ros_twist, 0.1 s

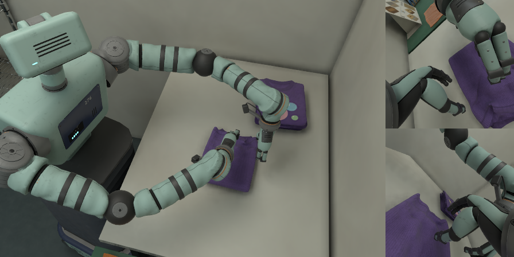R 527 212 93, 5 44 -90, -2 90 44, 55, tips 13 6 105, 18 73 105, 3 73 105. L 615 248 94, -17 32 -93, -39 84 36, 57, tips 13 -5 105, 18 -74 106, 3 -74 105. Base. Camera 695 -429 1018, -27 55 -79, 90 44 0

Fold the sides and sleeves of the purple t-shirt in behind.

right_twist: {linear: {x: 0.035, y: -0.056, z: 0.011}, angular: {x: 0.10, y: -0.11, z: 0.04}}
right_gripper: {position: 0.050}
right_thumb: {thumb_x: 0.003, thumb_y: 0.035, thumb_z: -0.002}
right_index: {index_x: 0.000, index_y: -0.020, index_z: 0.000}
right_middle: {middle_x: 0.000, middle_y: -0.015, middle_z: 0.000}
left_twist: {linear: {x: 0.000, y: 0.000, z: 0.004}, angular: {x: 0.06, y: -0.05, z: 0.67}}
left_gripper: {position: 0.058}
left_thumb: {thumb_x: 0.000, thumb_y: 0.000, thumb_z: 0.000}
left_index: {index_x: 0.000, index_y: 0.000, index_z: 0.000}
left_middle: {middle_x: 0.000, middle_y: 0.000, middle_z: 0.000}
cmd_vel: {linear: {x: 0.000, y: 0.000}, angular: {z: 0.00}}
